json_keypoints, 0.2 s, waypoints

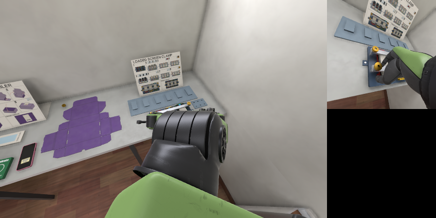R 288 -455 68, -1 1 -100, 19 -98 -2, 19, tips 15 25 124, 16 74 126, 6 43 74, -10 40 66. Base. Head -68 53. Camera 83 -71 802, 22 -56 -80, -93 -37 0
{"arm": {"points": [289.0, -457.1, 187.7, 284.4, -436.3, 68.0, 291.8, -474.5, 67.4], "thumb": [15.1, 25.0, 124.1], "index": [15.6, 74.3, 125.7], "middle": [6.5, 43.3, 74.4], "ring": [-10.1, 40.3, 65.8]}, "base": [0.0, 0.0, 0.000], "head": [-1.190, 0.918]}

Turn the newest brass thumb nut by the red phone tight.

{"arm": {"points": [280.3, -468.0, 189.1, 277.2, -449.6, 69.2, 284.1, -485.9, 69.1], "thumb": [15.0, 24.9, 124.1], "index": [14.9, 69.4, 125.2], "middle": [6.5, 43.6, 73.7], "ring": [-10.1, 40.3, 65.3]}, "base": [-0.2, 0.0, -0.001], "head": [-1.188, 0.918]}
